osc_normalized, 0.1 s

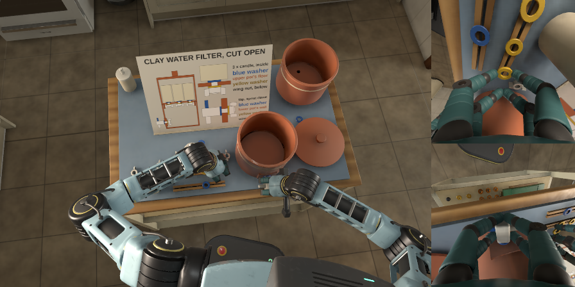R 359 15 886, 11 29 -95, -24 93 26, 0, tips 19 -5 130, 19 8 131, -19 18 131, -19 -18 131. L 396 188 875, 18 -25 -95, 81 58 0, 20, tips 18 20 131, 19 -16 131, -19 -6 130, -19 6 130. Base. Camera 122 144 1941, 31 7 -95, 20 -98 0

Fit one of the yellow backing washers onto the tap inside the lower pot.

[0.000, 0.000, 0.000, 0.000, 0.000, 0.000, 1.00, 0.000, 0.000, 0.000, 0.000, 0.000, 0.000, 0.000, 0.000, 0.000, 0.000, 0.000, 0.000, -0.034, -0.023, 0.002, 0.000, 0.001, -0.069, 0.92, 0.000, 0.000, 0.000, 0.000, 0.000, 0.000, 0.000, 0.000, 0.000, 0.000, 0.000, 0.000, 0.000, 0.000, 0.000]
